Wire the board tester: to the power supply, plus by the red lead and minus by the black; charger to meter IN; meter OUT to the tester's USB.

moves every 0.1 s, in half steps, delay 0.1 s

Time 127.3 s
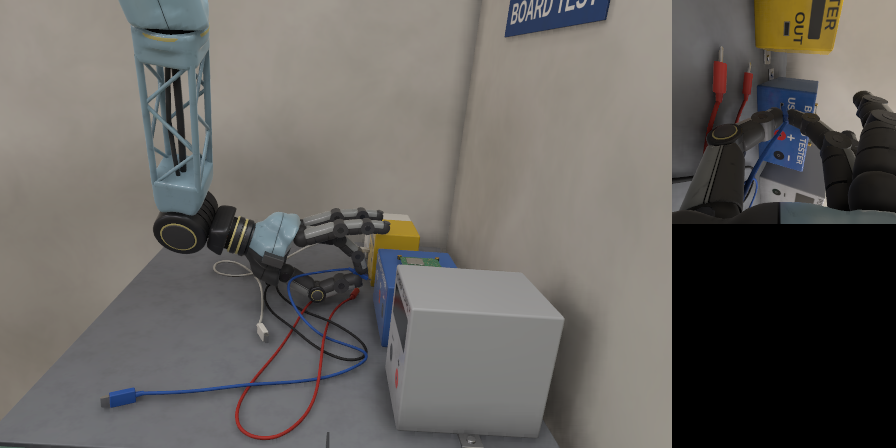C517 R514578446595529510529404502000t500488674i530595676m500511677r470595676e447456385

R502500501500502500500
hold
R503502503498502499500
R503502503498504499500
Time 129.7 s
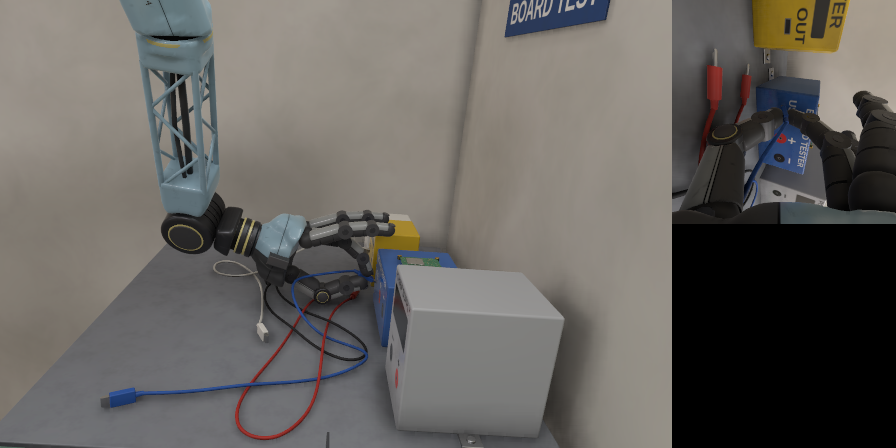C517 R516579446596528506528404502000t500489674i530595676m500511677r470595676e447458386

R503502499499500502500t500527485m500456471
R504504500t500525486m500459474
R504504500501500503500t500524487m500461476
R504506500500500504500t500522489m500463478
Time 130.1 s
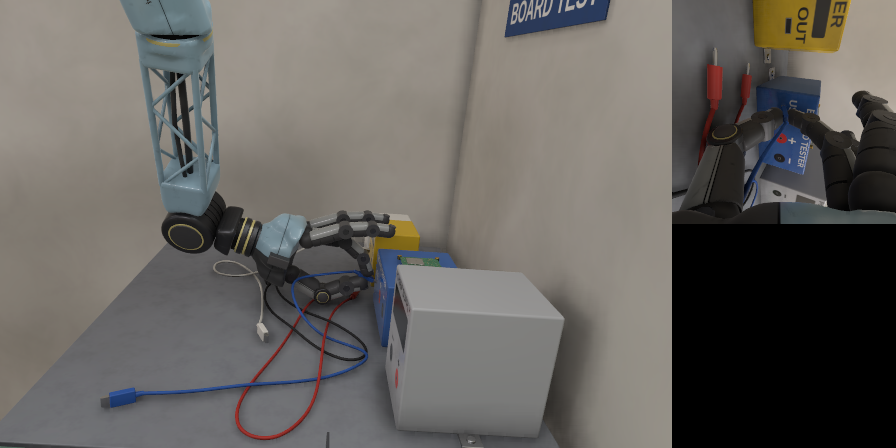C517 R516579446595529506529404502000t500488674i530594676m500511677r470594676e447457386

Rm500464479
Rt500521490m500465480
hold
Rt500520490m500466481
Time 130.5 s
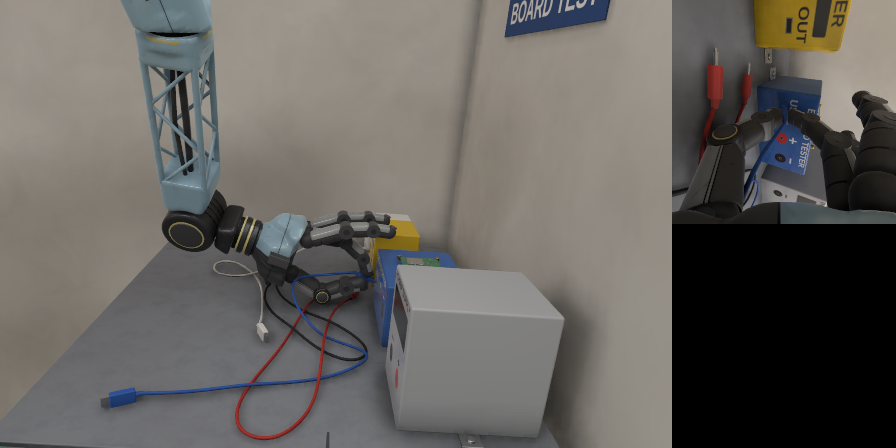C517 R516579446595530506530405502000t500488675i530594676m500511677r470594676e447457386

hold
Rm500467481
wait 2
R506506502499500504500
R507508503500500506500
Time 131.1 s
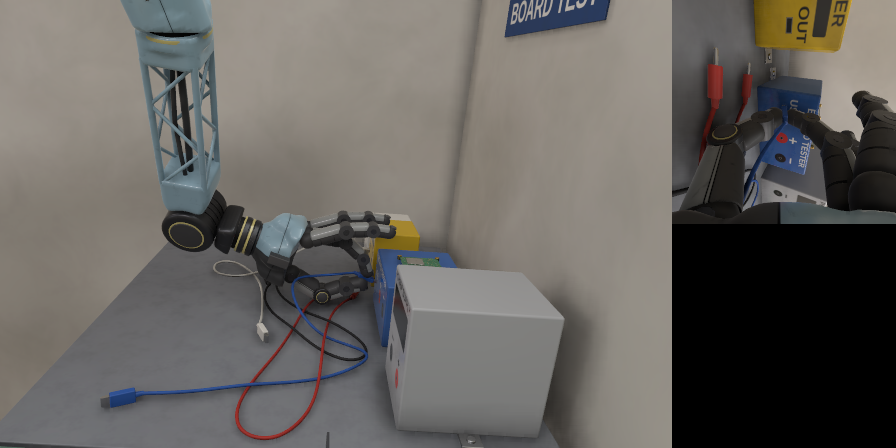C517 R516580446595531506531405502000t500488675i530594676m500511677r470594676e447457386

R508510501500500506500
R510510502500500506500
R510512502500500506500
R512512503500500506500
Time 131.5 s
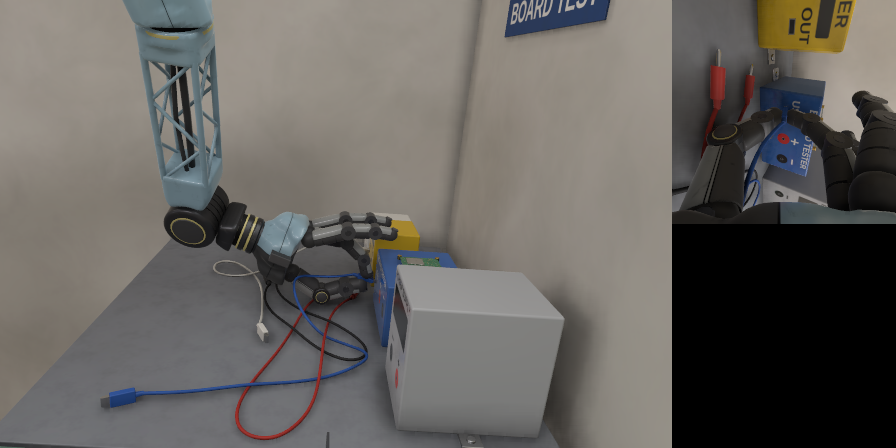C517 R516580446594534506534406502000t500488675i530594676m500511676r470594676e447456385

R512514503500500506500
R514514503500500506500t500520490m500467483
hold
hold
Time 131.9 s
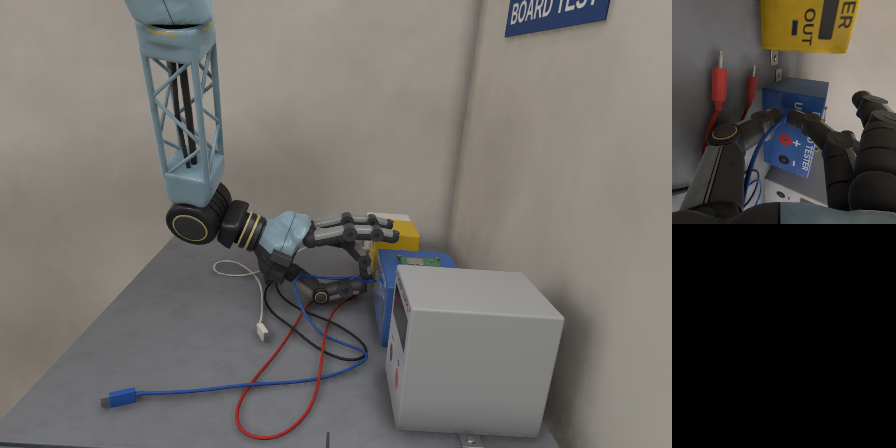C517 R516581447593536506536407502001t500487675i530594676m500511676r470594676e447455385

hold
R513512501499498504500
R515514500500498506500
R515514500500500506500
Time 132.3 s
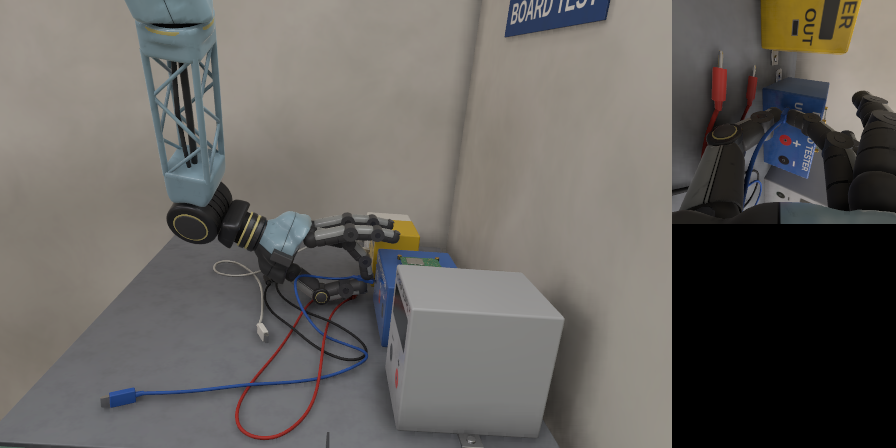C517 R517581446593537506537407502001t500487675i530594676m500511676r470594676e447455384

R515516500500500506500
hold
R513518499500500506500
hold
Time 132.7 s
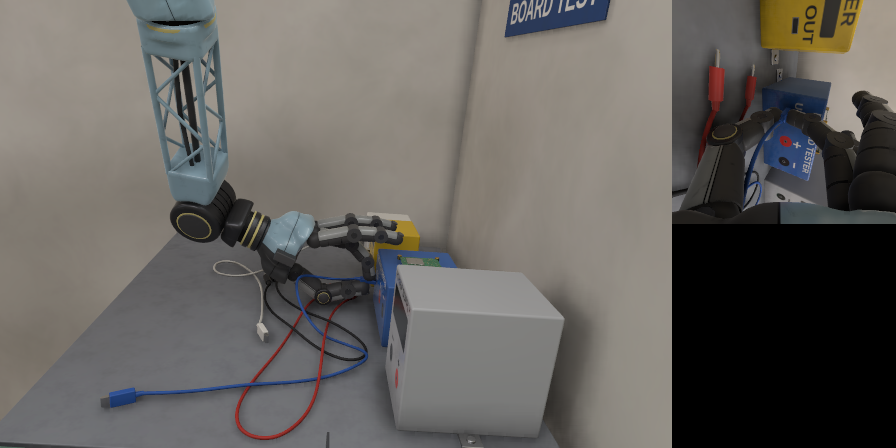C517 R517581446592539506539408501001t500487675i530594676m500512676r470594676e447455384

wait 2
R506512500t500517492m500471487
R503508499t500515493m500474489
R500504500t500514494m500476491
R496502499t500513494m500478492
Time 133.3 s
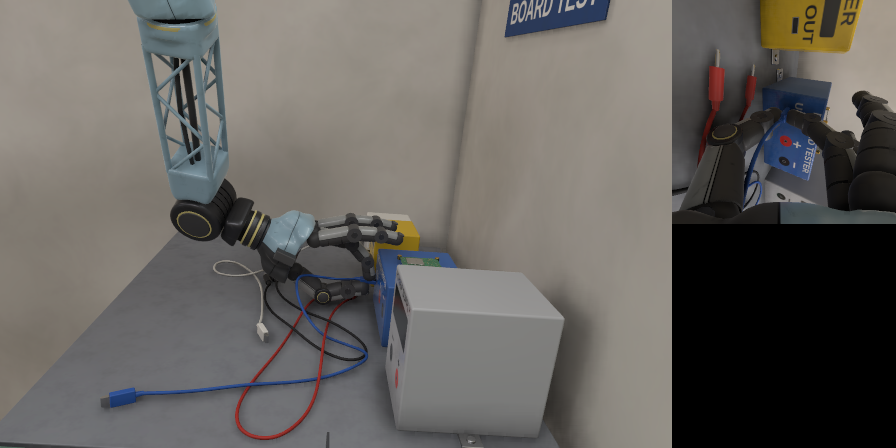C517 R517581446592539506539408501002t500487675i530594676m500512676r470594676e447454383

R494502500t500512494m500479492
R492504499t500512494m500480492
R489504500m500481492
Rt500512495
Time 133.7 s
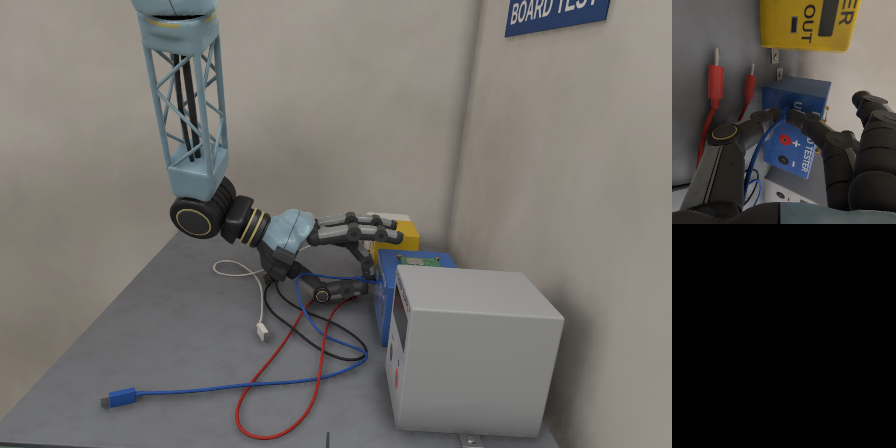C517 R517581446592540506540408502002t500486676i530594676m500512677r470594676e447453383

Rt500511495m500481492
R492504499
hold
hold
Rm500481492
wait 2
R496502500t500509496i500503499m500483493r500503499
R499500502t500501498i500514493m500493497r500514493
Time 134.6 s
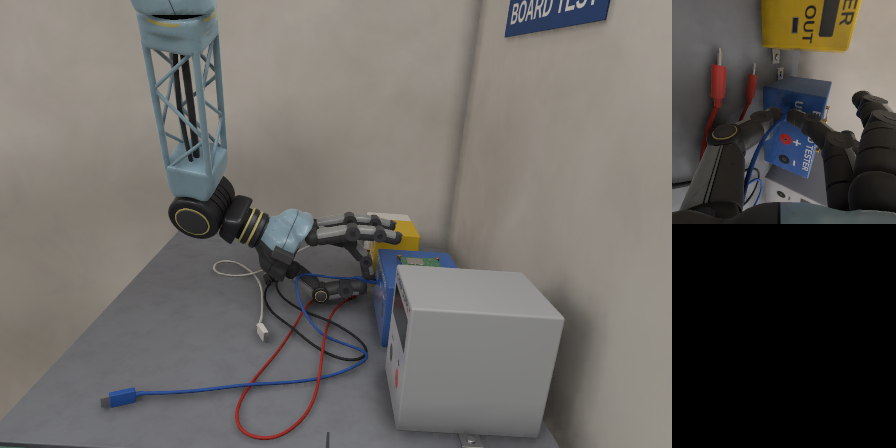C517 R517581446591540506540408502003t500487676i530594676m500513678r470594676e447453383

R500500500t500493500i500522487m500504500r500522487
Rt500491500i500518489m500508500r500518489
Rt500491500i500516489m500509500r500516489
Ri500511492r500511491
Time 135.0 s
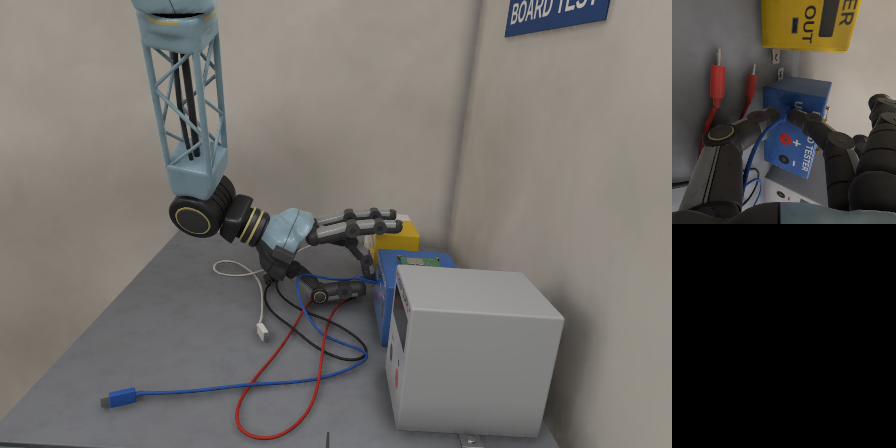C517 R517581446591541506540409502011t500482676i530613666m500516678r470613666e447453383

Rt500498500i500508493m500502500r500508494
hold
hold
Ri500505496
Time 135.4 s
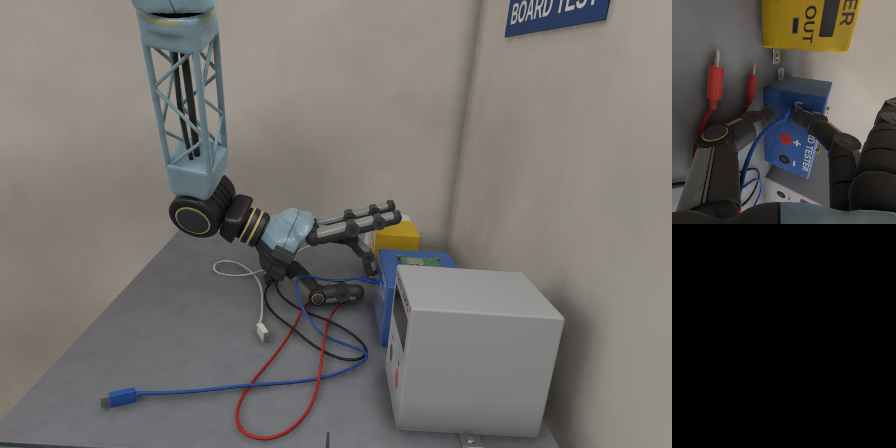C517 R517581446591541506541409502022t500476676i530622660m500521678r470623658e447453383

R498498506i500505496
R495496517
R494494526i500502498
R491492529
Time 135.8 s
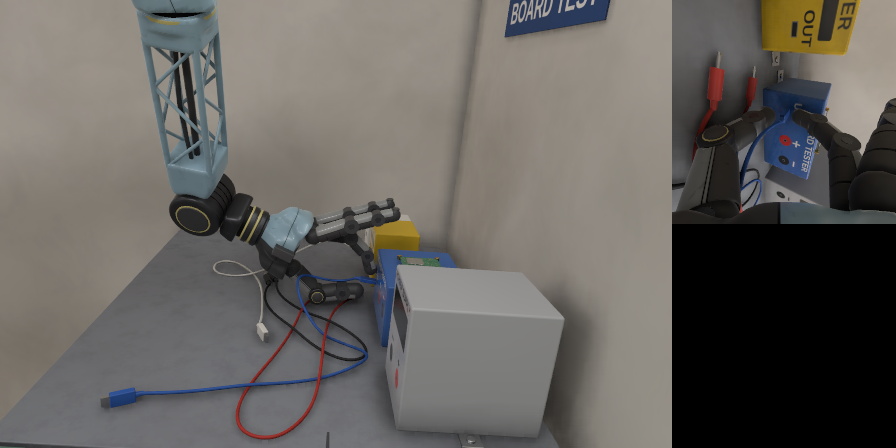C517 R516580448591541506541409502021t500477676i530624657m500521678r470625657e447452384

R487480527
R480460522
R474444516499500504500
R472434506499500508500
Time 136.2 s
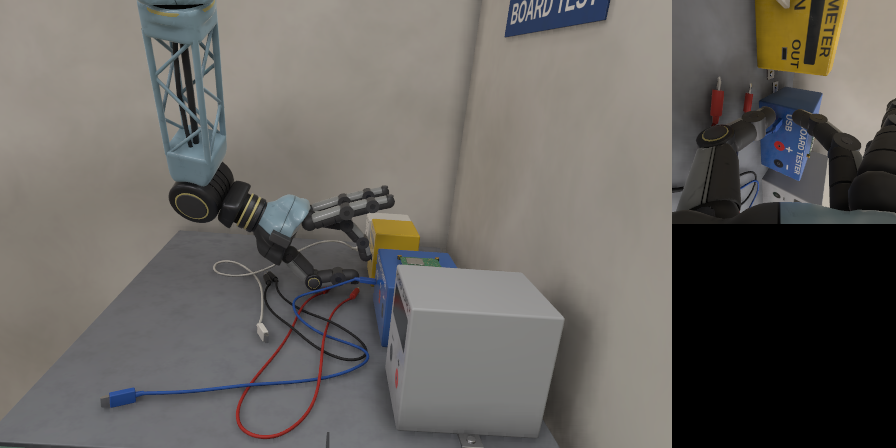C517 R513574454591541506541409502021t500477676i530625657m500521678r470625657e445446387

R469432503497500512500
R468430500497500514500
R473442502497500512500
R487470501
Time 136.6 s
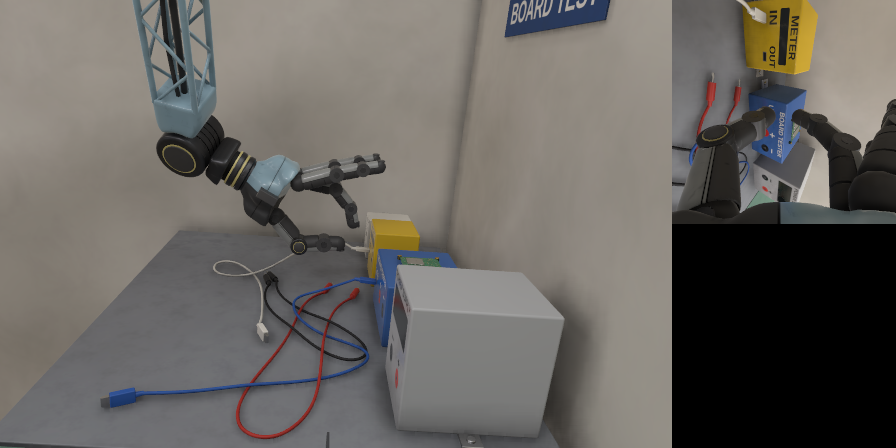C517 R506559455587548506548413503021t500477676i530625657m500521678r470625657e442429384

hold
hold
hold
Rt500498501m500503501
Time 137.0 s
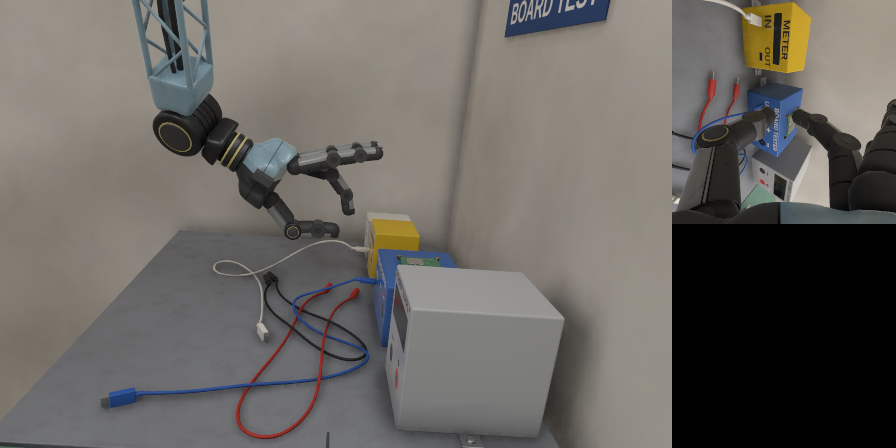C517 R505557455586550506550413504021t500477676i530625657m500521678r470625657e442428384

Rt500482506m500518505
Rt500458507m500542506
Rt500440501m500558501
Rt500446495m500551495
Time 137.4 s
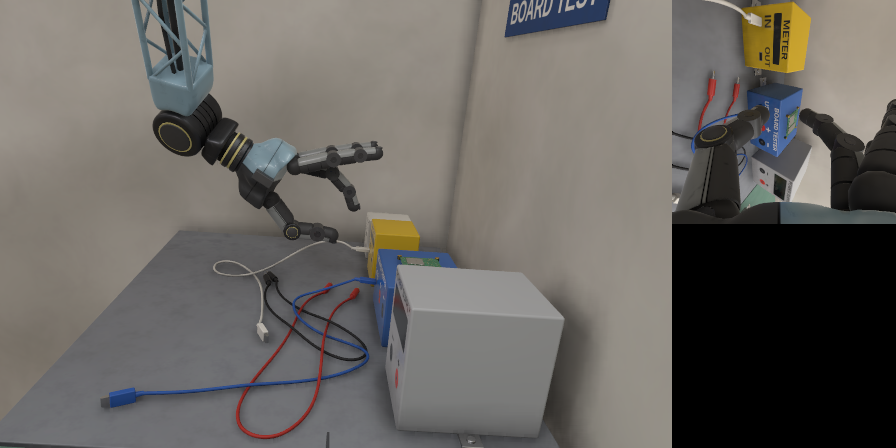C517 R505557455586550506550413504074t500452683i530625657m500549684r470625657e442428384

hold
Rt500483494
hold
hold
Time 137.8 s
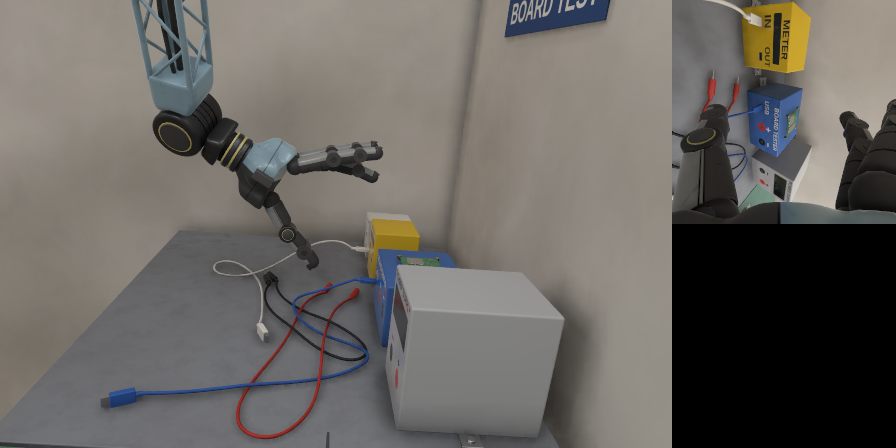C517 R505557455586550506550413504152t500409677i530625657m500589678r470625657e442428384

R496498500490490504500t500501499m500497500
R491496501478480506500t500505500m500494500
R490494503474474507500t500509500m500491500
R490496503476474507500t500510500m500490500
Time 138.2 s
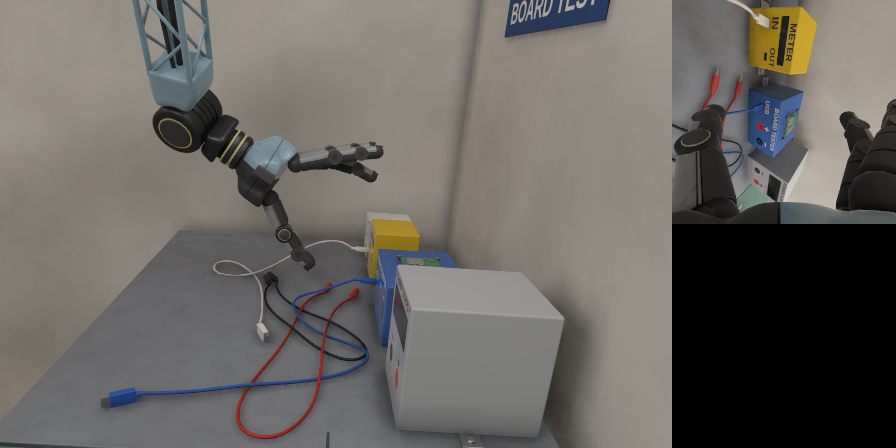C517 R504557455584553509551416518150t500412676i530625657m500585679r470625657e440423384

R488498502476474507500t500510499m500490499
R489496500476472507500t500508499m500490499
R490496503476472507500t500507500m500490500
R490496503476472506500t500507500m500490500
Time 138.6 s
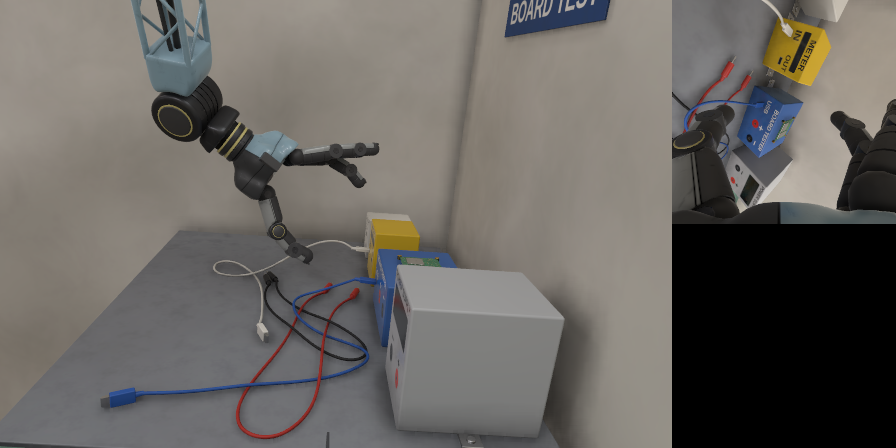C517 R502557456579560515549425543125t500423676i530625657m500571678r470625657e436416385

R490498503476472506500t500507500m500489500
R490496503476472506500t500507500m500488500
R490498503479472504500t500508500m500488500
R490498503479470504500t500508500m500488500
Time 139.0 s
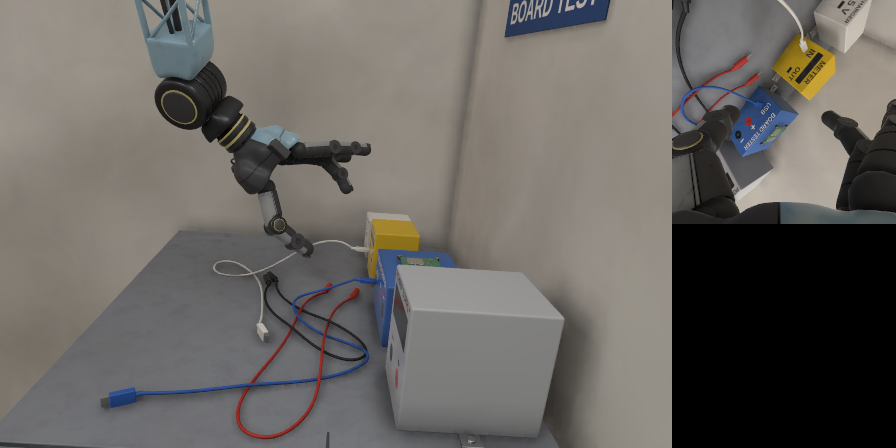C517 R499556457572566520540436566104t500431676i530625657m500558678r470625657e433410387

R491500501479470505500t500509500m500489498
R490498503479470504500t500509499m500489492
R488500502479470505500t500509499m500489487
R490500503480468503500t500509500m500489485
